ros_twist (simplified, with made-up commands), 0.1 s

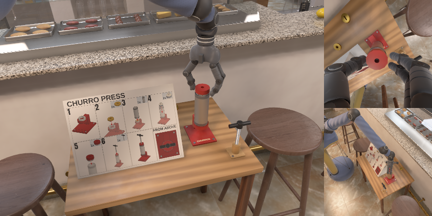R 400 -1092 251, -1 1 -100, -73 -69 0, 60, tips 0 -42 177, 15 40 178, -15 40 178. Base. Camera -351 -673 758, 78 -25 -57, -34 -94 -5

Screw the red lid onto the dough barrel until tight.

twist: {linear: {x: 0.000, y: 0.000, z: 0.000}, angular: {x: 0.00, y: 0.00, z: 0.00}}
gripper: {position: 0.057}
thumb: {thumb_x: 0.000, thumb_y: 0.018, thumb_z: 0.000}
index: {index_x: 0.000, index_y: -0.017, index_z: 0.000}
middle: {middle_x: 0.000, middle_y: -0.025, middle_z: 0.000}
cmd_vel: {linear: {x: 0.000, y: 0.000}, angular: {z: 0.00}}
